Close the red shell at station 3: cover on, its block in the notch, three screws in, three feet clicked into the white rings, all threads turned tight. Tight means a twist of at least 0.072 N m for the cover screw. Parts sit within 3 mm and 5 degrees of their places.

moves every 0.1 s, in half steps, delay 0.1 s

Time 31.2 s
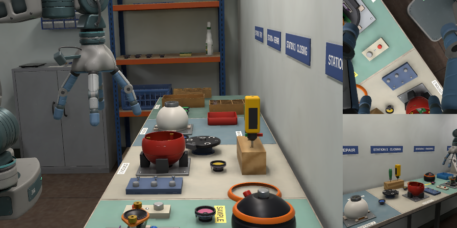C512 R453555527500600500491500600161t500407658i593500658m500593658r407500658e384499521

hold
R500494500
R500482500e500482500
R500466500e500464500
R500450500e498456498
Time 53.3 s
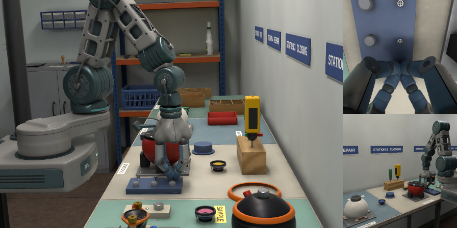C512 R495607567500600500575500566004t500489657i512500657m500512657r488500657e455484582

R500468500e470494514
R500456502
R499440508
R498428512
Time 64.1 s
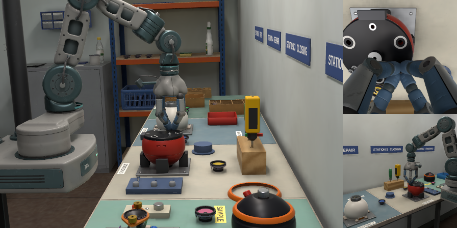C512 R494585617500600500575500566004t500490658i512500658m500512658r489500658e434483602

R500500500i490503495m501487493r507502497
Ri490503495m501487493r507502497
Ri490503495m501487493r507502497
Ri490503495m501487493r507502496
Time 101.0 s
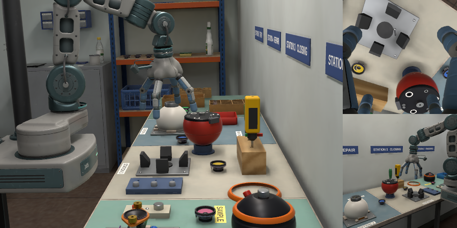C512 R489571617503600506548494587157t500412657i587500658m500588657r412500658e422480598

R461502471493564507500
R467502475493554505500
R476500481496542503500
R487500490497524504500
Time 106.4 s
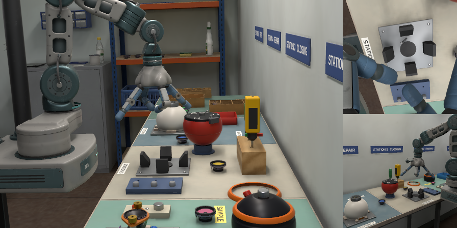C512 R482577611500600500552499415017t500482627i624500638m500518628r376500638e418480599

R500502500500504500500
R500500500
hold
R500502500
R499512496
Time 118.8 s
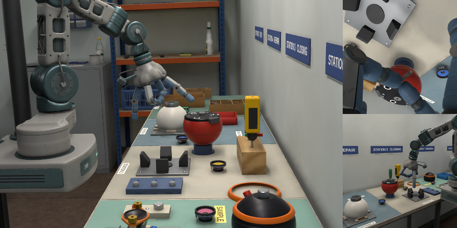C512 R488575635538593497524493597001t500491627i602500653m500511626r394500652e412480602

R523492521495486465500
R525492522495484465500
R525492523495484465500e502502512
R525494523497486465500
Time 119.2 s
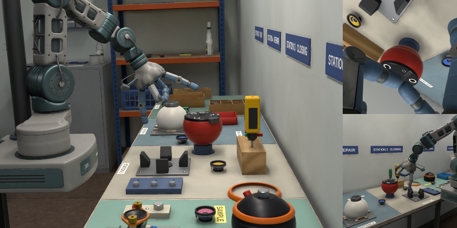C512 R493573639557582499512493599001t500491627i602500653m500511626r394500652e411480604

R527496522497486465500
R528500518495486465500
R530506514495484463500
R533512512497484465500
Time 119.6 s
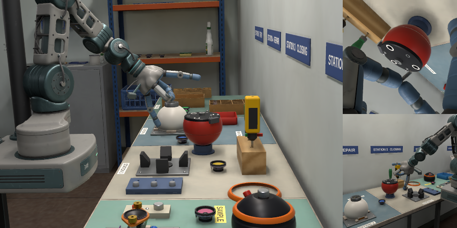C512 R500572644576564503500495600001t500491627i602500653m500511626r394500652e413481609

R529516510497488473500
R527518506496492483500
R526518501497496492500
R524516499501500496500
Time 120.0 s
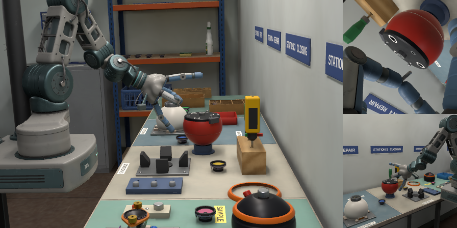C512 R508575647587548509489500599001t500491627i602500653m500511626r394500652e421486621

R516510500
R510506499
hold
R502502500
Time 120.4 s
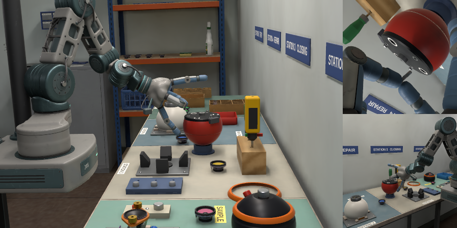C512 R511577647588547509490500599001t500491627i602500653m500511626r394500652e424488623

hold
hold
Ri504500498m500497498r499500499
hold
Ri504500498
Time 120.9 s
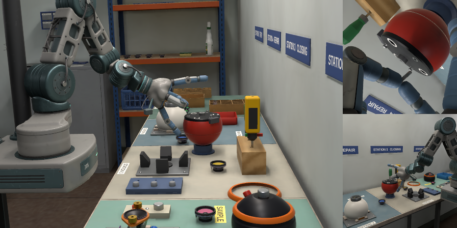C512 R511577647588547509490500599001t500491627i603500653m500511626r394500652e424488623

Ri504500498
Ri504500498
Ri504500498
Ri504500497
hold
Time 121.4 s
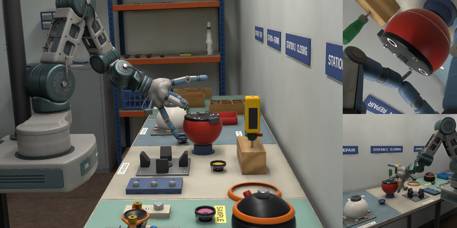C512 R511577647588547509490500599001t500491627i611500649m500511627r393500651e424488623

hold
R502504500500500498500
R504508501501500496500
R506510501501500494500
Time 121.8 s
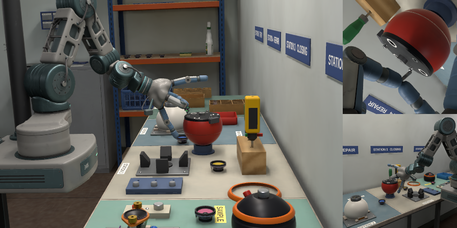C512 R511578647589546509490500599001t500491627i612500647m500511627r393500651e425489625

R506512499501500492500
R508512499501500490500
R508510501501500490500
R506508503501500492500
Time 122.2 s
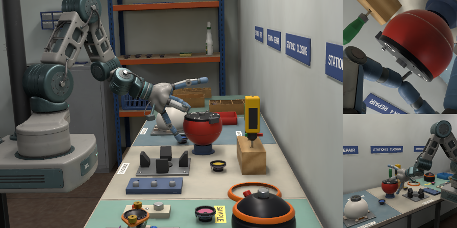C512 R513580647591540510490500599001t500491627i612500647m500511627r393500651e428494630

R504506501
R502504500500500498500
R500500498500500498500
hold
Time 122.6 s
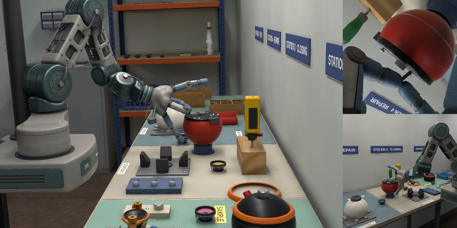C512 R514581647592538510490500599001t500491627i612500647m500511627r393500651e429496632

hold
hold
R500502500500500498500
R500500500500500500500
hold
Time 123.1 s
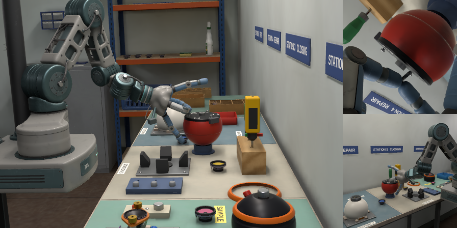C512 R514581647593537510490500599001t500491627i612500647m500511627r393500651e429496633

hold
hold
hold
hold
R500496500499500504500
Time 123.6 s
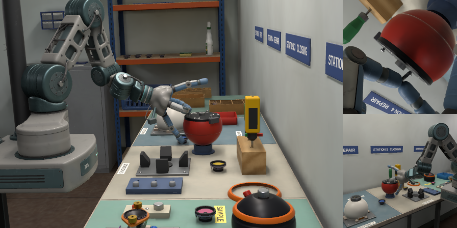C512 R514581647592537510490500599001t500491627i612500647m500511627r393500651e429496632

R500494500499500508500
R498492498499502510500
R498492498499502510500
R498494502
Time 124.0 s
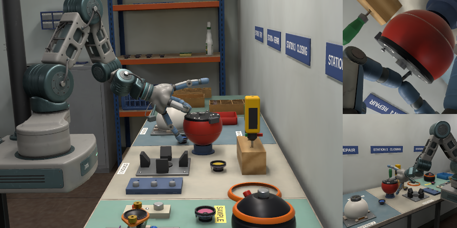C512 R513580647590542509490500600001t500491627i612500647m500511627r393500651e428492628

hold
hold
hold
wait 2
Re510496503
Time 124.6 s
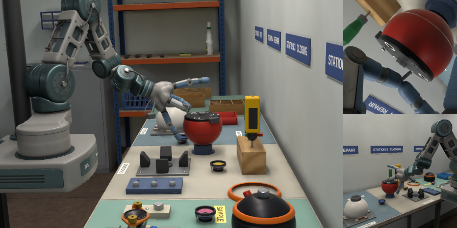C512 R513579647589544509490500600001t500491627i612500647m500511627r393500651e427491627

hold
Re512496504
hold
hold
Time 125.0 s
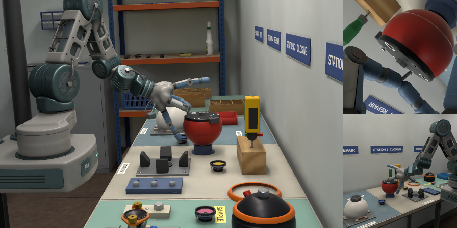C512 R513579647589544509490500600001t500491627i612500647m500511627r393500651e429491628

hold
hold
B497500500
B486500500
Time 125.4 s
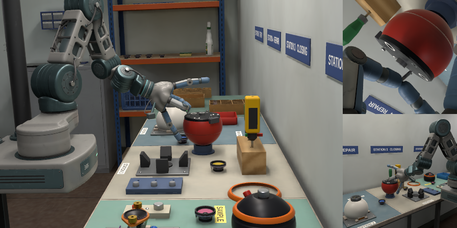C512 R513579647589544509490500600001t500491627i612500647m500511627r393500651e429491628

B470500500
B457500503
B450500504
B450499503
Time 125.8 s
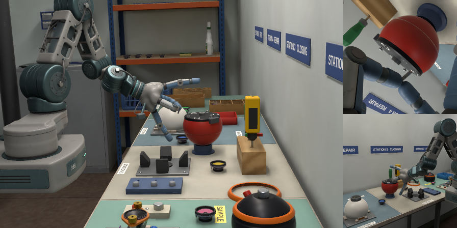C512 R502579647589544508491500600001t500491627i612500647m500511627r393500651e418491629

R500500498 B456499502
B467499501
B482500499
hold
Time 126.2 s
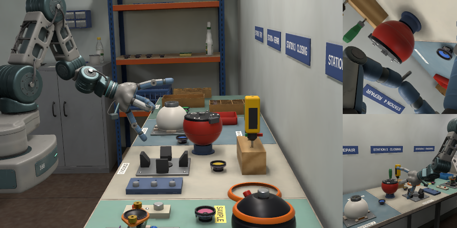C512 R480579650590544509490500600001t500491627i612500647m500511627r393500651e397491631

hold
hold
hold
hold
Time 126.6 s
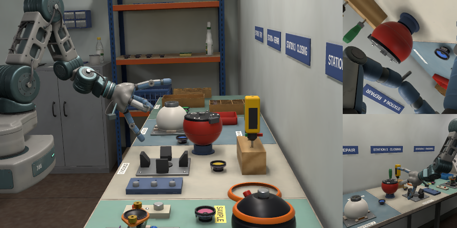C512 R481579650590544509490500600001t500491627i612500647m500511627r393500651e397491631

R502500500 B500500500
R512500498
R525500497500500498500
R539500495501500496500
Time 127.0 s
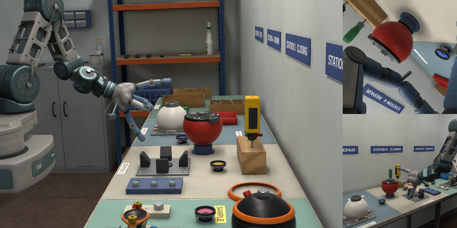C512 R482579649590543508491500600001t500491627i612500647m500511627r393500651e399491631

R547498496
R553498495501500496500
R553498493
R551498495501498496500
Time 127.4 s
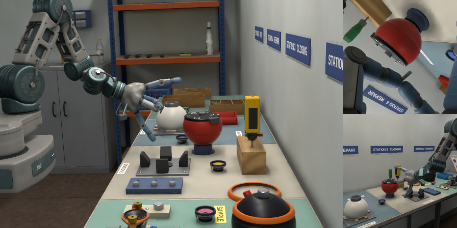C512 R491579648591541508491500600001t500491627i612500647m500511627r393500651e405492630

R551498497
R547500494501500496500
R543498496501500496500
R539500497
